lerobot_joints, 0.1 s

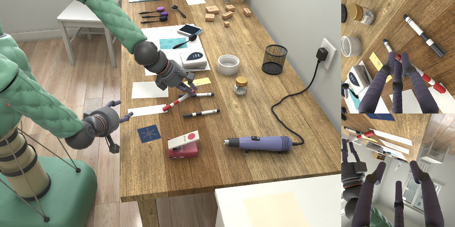R joints 17 56 13 86 64 49 151, 578 -58 842, 18 87 -46, -62 -27 -74, 52. L joints -8 68 22 45 98 -35 64, 804 95 827, 59 24 -77, 2 -96 -28, 15. Torso joints 253. Camera 857 -763 1531, -11 71 -69, 99 12 -3
{"right_j1.pos": 17.0, "right_j2.pos": 56.2, "right_j3.pos": 13.0, "right_j4.pos": 85.9, "right_j5.pos": 64.3, "right_j6.pos": 49.2, "right_j7.pos": 151.2, "right_grip.pos": 51, "left_j1.pos": -7.7, "left_j2.pos": 67.8, "left_j3.pos": 22.0, "left_j4.pos": 45.5, "left_j5.pos": 98.1, "left_j6.pos": -34.6, "left_j7.pos": 64.3, "left_grip.pos": 14, "t1.pos": 252.9}

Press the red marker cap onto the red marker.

{"right_j1.pos": 17.0, "right_j2.pos": 56.3, "right_j3.pos": 12.9, "right_j4.pos": 85.9, "right_j5.pos": 64.1, "right_j6.pos": 49.3, "right_j7.pos": 151.3, "right_grip.pos": 51, "left_j1.pos": -5.5, "left_j2.pos": 78.1, "left_j3.pos": 17.7, "left_j4.pos": 37.9, "left_j5.pos": 98.3, "left_j6.pos": -33.1, "left_j7.pos": 61.9, "left_grip.pos": 0, "t1.pos": 252.9}
